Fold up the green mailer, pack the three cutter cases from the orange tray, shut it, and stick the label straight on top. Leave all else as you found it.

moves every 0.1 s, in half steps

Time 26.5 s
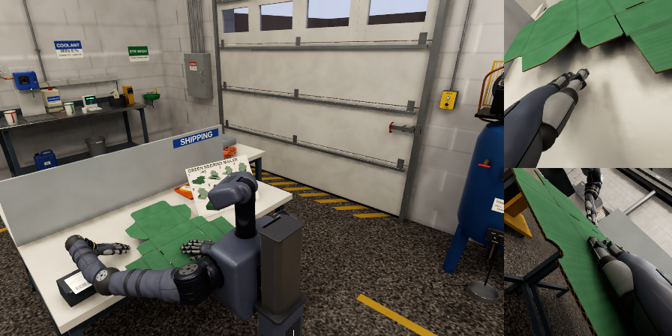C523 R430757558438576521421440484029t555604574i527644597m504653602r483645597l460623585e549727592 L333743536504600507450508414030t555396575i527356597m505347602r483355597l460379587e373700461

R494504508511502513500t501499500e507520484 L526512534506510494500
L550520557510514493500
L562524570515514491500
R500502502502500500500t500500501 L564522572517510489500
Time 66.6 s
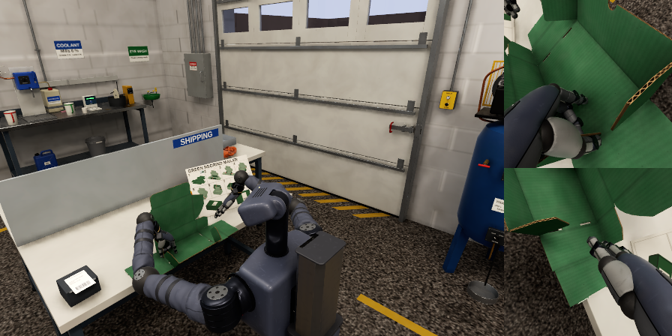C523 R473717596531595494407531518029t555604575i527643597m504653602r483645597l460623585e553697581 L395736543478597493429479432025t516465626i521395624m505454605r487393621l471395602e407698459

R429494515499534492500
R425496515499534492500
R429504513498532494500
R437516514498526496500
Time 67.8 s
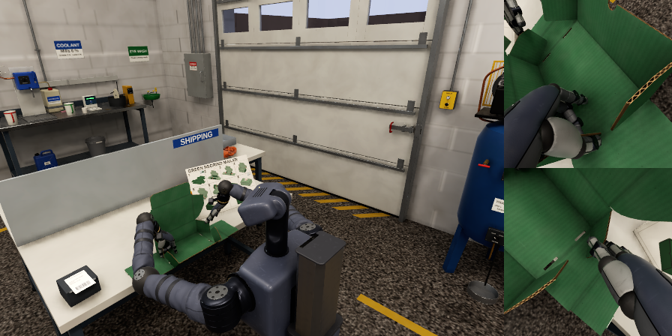C523 R459726583530593480423537552029t555604575i526644597m504653602r483645597l460623585e538700578 L395736543478597493429479432025t516465626i521395624m505454605r487393621l471395602e407698459

R469522426498510498500i501500499
R452524435498510498500i501500500
R437520452500508500500i501499501
R430514469500508500500
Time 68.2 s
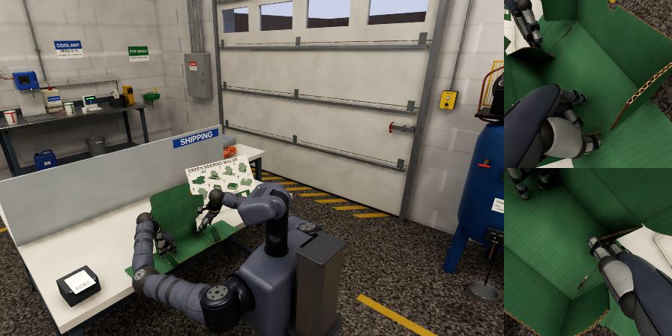C523 R448730570529593478427537557029t555604575i526642598m504653602r483645597l460623585e529703575 L395736543478597493429479432025t516465626i521395624m505454605r487393621l471395602e407698459

R443508484500506500500i502500500
R472504496500504500500i502500500
hold
Ri501501499
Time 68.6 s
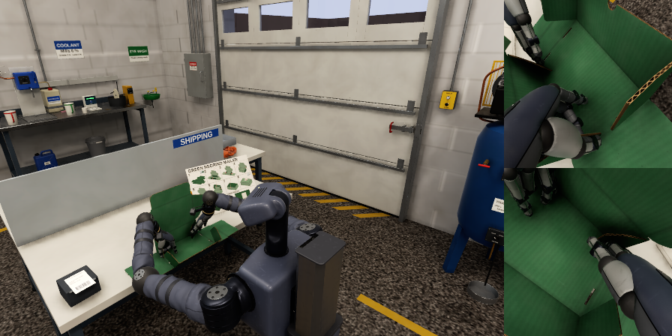C523 R443730568529593477429537559028t555604575i527642598m504653602r483645597l460623585e522702573 L395736543478597493429479432025t516465626i521395624m505454604r487393621l471395602e407698459

Ri501501499
Ri500501499
Ri500502498
R513500509498496500500
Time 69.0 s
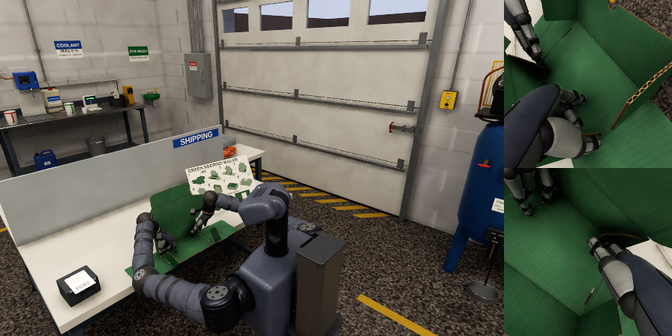C523 R443730569529593477428537559029t555604575i527643597m504653602r483645597l460623585e522702573 L395736543478597493429479432025t516465626i521395624m505454604r487393621l471395602e407698459

R545498519498492500500
R562492536500490500500
R561486552500490500500i500501499
R554486558500486500500i499500500e561484520
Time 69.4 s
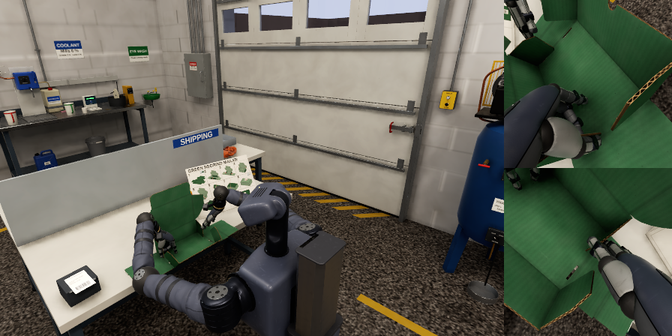C523 R456727577530593479424537553030t555604575i527644596m504653602r483645597l460623585e534703577 L395736543478597493429479432025t516465626i521395624m505454604r487393621l471395602e407698459

R553490555502482504500e567492516
R559494550505478510500e579502513
R567498544507474516500
R570500541507472518500
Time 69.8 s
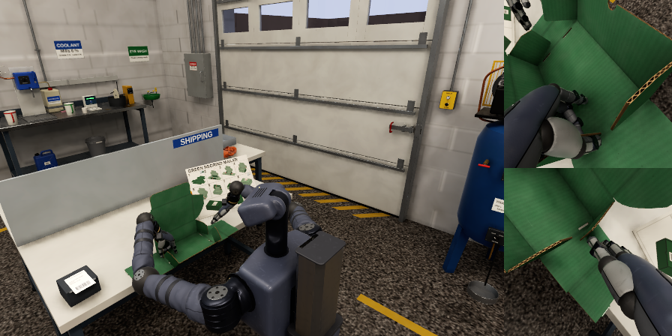C523 R468726586525596487414528542029t555604575i527644597m504653602r483645597l460623585e551702580 L395736543478597493429479432025t516465626i521395624m505454604r487393621l471395602e407698459

R570502539507472518500
R566504538507472518500
R564508538507474518500
R560518532505476522500
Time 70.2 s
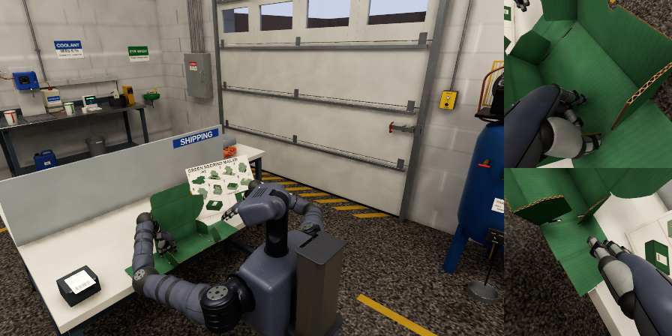C523 R485726595510599498403510521029t555604575i527644597m504653602r483645597l460623585e573703578 L395736543478597493429479432025t516465626i521395624m505454604r487393621l471395602e407698459

R555532522500478526500
R553540515498480528500
R549542513500480530500
R547542515500480530500
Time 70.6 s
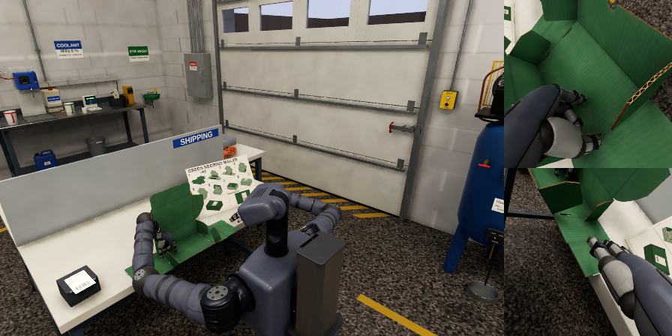C523 R496734598488599498401488505029t555604575i527644597m504653602r483645597l460623585e595700570 L395736543478597493429479432025t516465626i521395624m505454604r487393621l471395602e407698459

R545544515500480528500
R541544515500480528500
R539542515498480530500
R537542514498482530500
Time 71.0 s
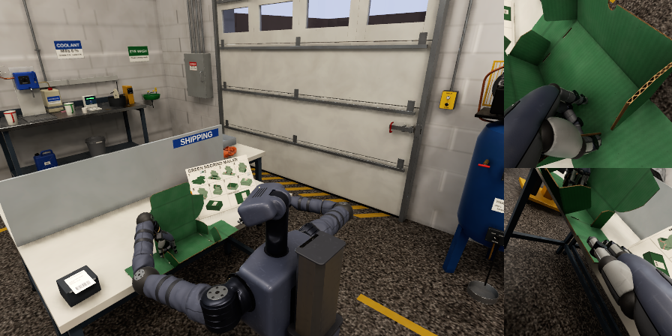C523 R505743601467594494406467491029t555604575i527644597m504653602r483645597l460623585e605694564 L395736543478597493429479432025t516465626i521395624m505454604r487393621l471395602e407698459

R535542514500482530500
R525530512501484522500
R510516507499492510500
R500504502500498502500
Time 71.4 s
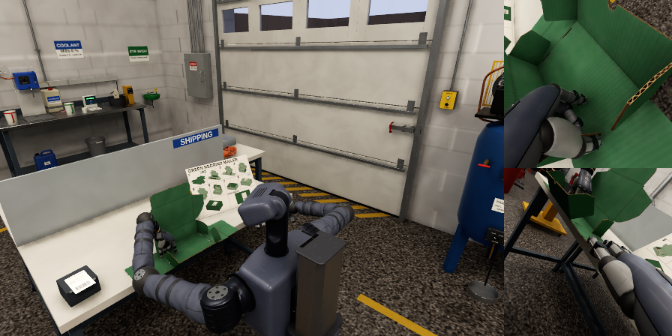C523 R509748603455589491413454483029t555604575i527644597m504653602r483645597l460623585e606696563 L395736543478597493429479432025t516465626i521395624m505454604r487393621l471395602e407698459

hold
hold
R496550498e492518503
R490590493
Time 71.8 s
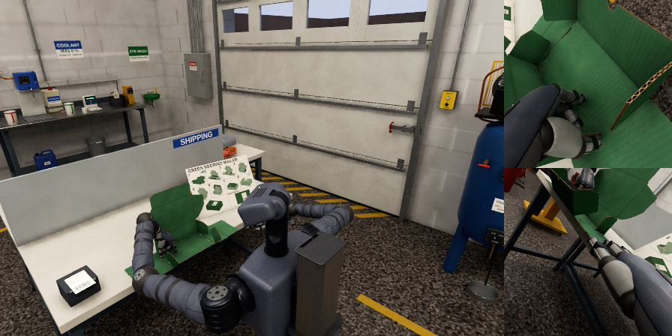C523 R509755602456589491412455483029t555604575i527644597m504653602r483645597l460623585e606697563 L395736543478597493429479432025t516465626i521395624m505454604r487393621l471395602e407698459

R465572490
R441532488
R428500491
R432480494
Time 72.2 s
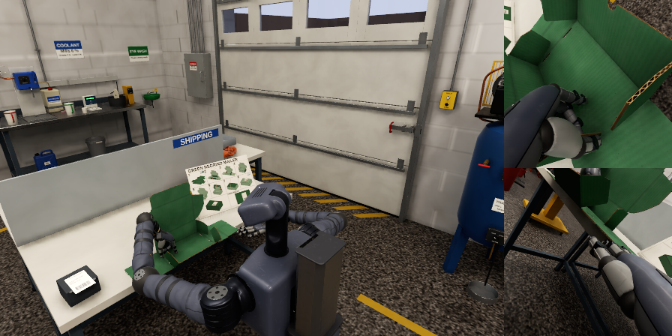C523 R497760599456589491412455483029t555604575i527644597m504653602r483645597l460623585e600708565 L395736543478597493429479432025t516465626i521395624m505454604r487393621l471395602e407698459

R454454497m500499502
R476432496
R480424493m500500501
R475426486500498502500m500502498
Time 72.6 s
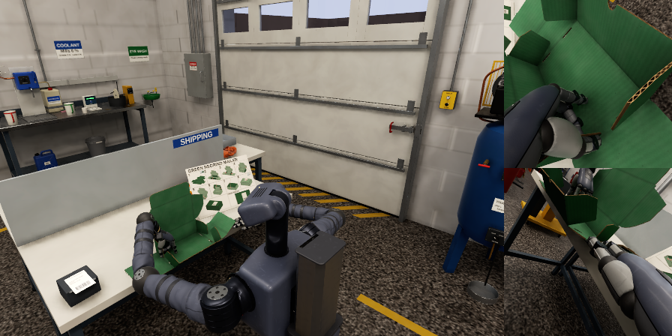C523 R492747598456589492412455483028t555604575i526642598m504652604r483645597l460623585e598705567 L395736543478597493429479432025t516465626i521395624m505454604r487393621l471395602e407698459

R467434482498494506500
R461442479497490508500e481500511
R455452481497486512500i501502498e469514514
R455462483495482516500i501502498e463524514
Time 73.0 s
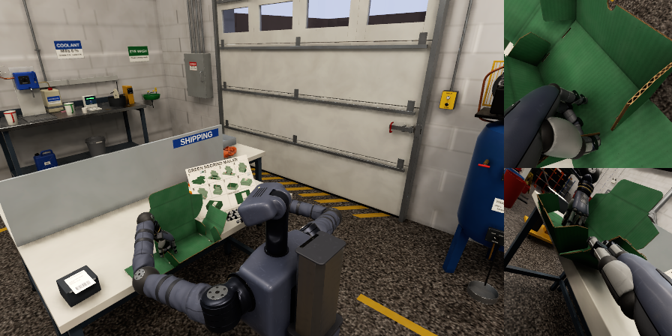C523 R483733593450586486418448476029t555604575i527644596m504652604r483645597l460623585e594705569 L395736543478597493430479432025t515464626i520395624m505454605r487393621l471395602e407698460

R470480492495488512500i500500499m501502497 L492526499494498504500
R488496499i500499501
Rm501502497
Rm501502497
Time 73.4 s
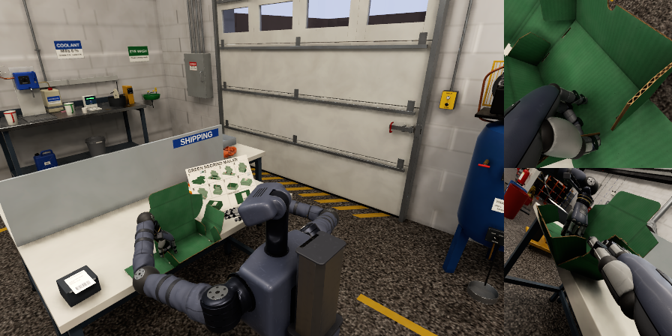C523 R480731592448584483420445474029t555604575i527643597m504653602r483645597l460623585e591707570 L395735543478597492430478432025t515464626i520395624m505454605r487393621l471395602e407698460

Rm501500500
Rt511492504i499495505m500498503r500500501
Rt523467520i497484515m500488511r501494506l501499502
Rt514438538i496476520m500471519r502485514l504494507
Rt479416544i495470520m500468517r504473519l508487513
